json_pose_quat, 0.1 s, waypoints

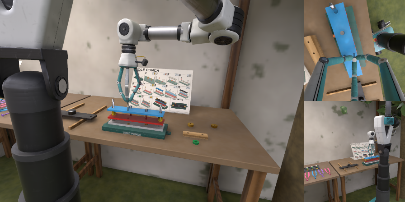R 326 -172 155, -1 2 -100, -54 84 3, 8, tips 0 -11 199, 10 6 199, -8 5 199. Base. Camera -338 -275 351, 96 -1 -29, 0 -100 4
{"arm": {"position": [0.326, -0.172, 0.155], "rotation": [0.004, 0.280, -0.960, -0.013], "gripper": 0.008, "thumb": [0.000, -0.011, 0.199], "index": [0.010, 0.006, 0.199], "middle": [-0.008, 0.005, 0.199]}, "base": [0.000, 0.000, 0.000]}

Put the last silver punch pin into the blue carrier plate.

{"arm": {"position": [0.326, -0.172, 0.141], "rotation": [0.003, 0.280, -0.960, -0.013], "gripper": 0.000, "thumb": [0.000, 0.000, 0.196], "index": [-0.009, -0.004, 0.191], "middle": [0.009, -0.005, 0.191]}}
